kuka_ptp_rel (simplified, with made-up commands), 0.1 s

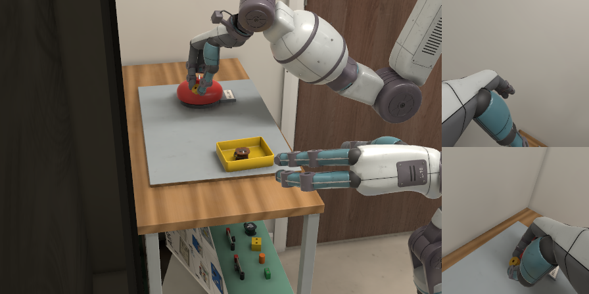R joints 24 3 6 115 -25 -98 65, 646 -357 104, 30 11 -95, 26 -97 -3, 8, tips 22 39 153, 23 78 155, 9 56 79. L joints 9 24 11 121 63 -47 40, 627 241 242, 38 -86 -33, -92 -35 -16, 119, tips 21 13 152, 30 -130 154, 6 -130 154. Torso joints 553. Base. Camera 992 884 684, -27 -82 -51, -95 31 0

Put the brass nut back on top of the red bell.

R: PTP_REL {A1 -2.06, A2 1.60, A3 1.13, A4 1.67, A5 3.38, A6 2.92, A7 2.74}
R: GRIP(0.0)
L: PTP_REL {A1 -0.04, A2 0.02, A3 0.01, A4 -0.09, A5 0.10, A6 0.03, A7 -0.08}
